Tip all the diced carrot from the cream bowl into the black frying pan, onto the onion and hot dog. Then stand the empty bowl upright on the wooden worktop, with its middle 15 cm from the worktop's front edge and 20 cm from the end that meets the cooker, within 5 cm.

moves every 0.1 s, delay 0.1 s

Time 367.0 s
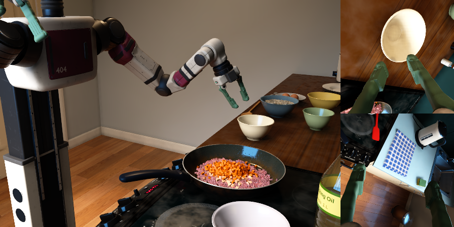C518 R431512413543573447469457415100e352480423 L566583541549587498582455536034e498573568

L502492500
L500498500
hold
hold
hold
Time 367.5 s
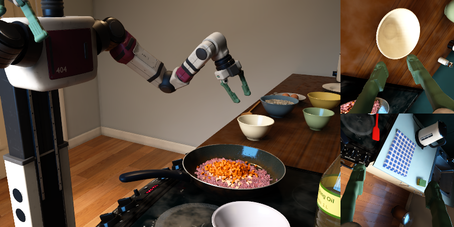C518 R431512413543573447469457415100e352480423 L567581541549587498582455536034e500572568

hold
L501501500
L501501500
hold
hold
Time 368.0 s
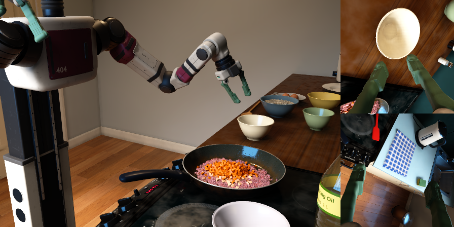C518 R431512413543573447469457415100e352480423 L567582541549587498582455536034e500572568

hold
hold
hold
hold
hold
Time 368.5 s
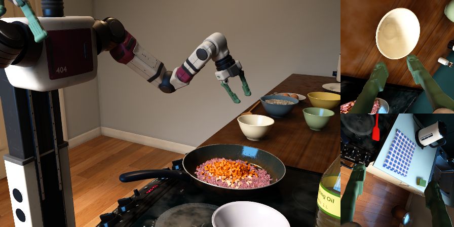C518 R431512413543573447469457415100e352480423 L567581541549587498582455536034e500572568

hold
hold
hold
hold
hold
